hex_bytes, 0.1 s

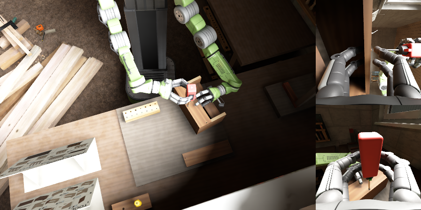R 130 1084 510, 98 15 -13, -12 -2 -99, 35, tips 19 -23 145, 18 28 147, -18 28 146, -18 -23 144. L 178 1249 526, -89 -1 -46, 0 -100 2, 23, tips 18 19 147, 18 -19 146, -18 -19 147, -18 19 146. Base. Camera 2208, -2 92 38, 100 2 0

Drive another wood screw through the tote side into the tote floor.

7EF801802800800800D6D800800800800800800800800800800800800800800800800800800D20800800800800800800800800800800800800800800800
